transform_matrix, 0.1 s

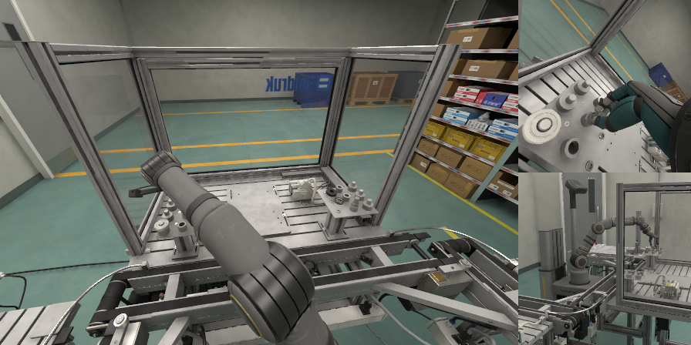R 516 303 171, 0 0 -100, 100 -1 0, 7, tips 13 27 105, 20 46 105, 5 48 105. Base. Camera 28 145 571, 84 -13 -53, -16 -99 0
matrix: 0.010 1.000 0.001 0.516 1.000 -0.010 0.003 0.303 0.003 0.001 -1.000 0.171; gripper: 0.007; thumb: 0.013 0.027 0.105; index: 0.020 0.046 0.105; middle: 0.005 0.048 0.105
base: 0.000 0.000 0.000

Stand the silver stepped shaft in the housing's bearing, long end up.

matrix: 0.010 1.000 0.001 0.516 1.000 -0.010 0.003 0.302 0.003 0.001 -1.000 0.184; gripper: 0.000; thumb: 0.013 0.032 0.104; index: 0.019 0.044 0.105; middle: 0.005 0.044 0.104
